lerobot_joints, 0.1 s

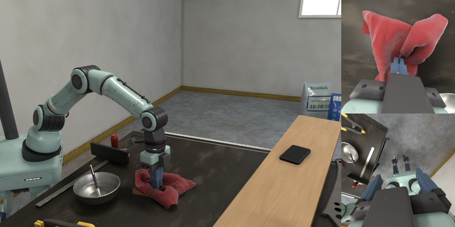R joints -50 22 -2 55 -20 111 40, 298 2 340, 0 0 -100, 0 -100 0, 94. L joints 23 30 -20 66 0 65 -3, 360 533 17, 1 1 -100, 62 -79 0, 3. Torso joints 286. Camera 1156 369 538, -91 24 -33, 26 97 -1
{"right_j1.pos": -49.8, "right_j2.pos": 22.3, "right_j3.pos": -2.2, "right_j4.pos": 54.7, "right_j5.pos": -20.1, "right_j6.pos": 111.2, "right_j7.pos": 40.4, "right_grip.pos": 100, "left_j1.pos": 23.5, "left_j2.pos": 29.5, "left_j3.pos": -19.8, "left_j4.pos": 66.4, "left_j5.pos": -0.4, "left_j6.pos": 65.5, "left_j7.pos": -2.6, "left_grip.pos": 4, "t1.pos": 286.0}

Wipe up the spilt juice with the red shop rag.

{"right_j1.pos": -49.8, "right_j2.pos": 22.5, "right_j3.pos": -2.2, "right_j4.pos": 54.5, "right_j5.pos": -20.1, "right_j6.pos": 111.3, "right_j7.pos": 40.3, "right_grip.pos": 100, "left_j1.pos": 23.7, "left_j2.pos": 25.5, "left_j3.pos": -20.3, "left_j4.pos": 73.9, "left_j5.pos": -1.1, "left_j6.pos": 61.9, "left_j7.pos": -3.8, "left_grip.pos": 5, "t1.pos": 285.8}
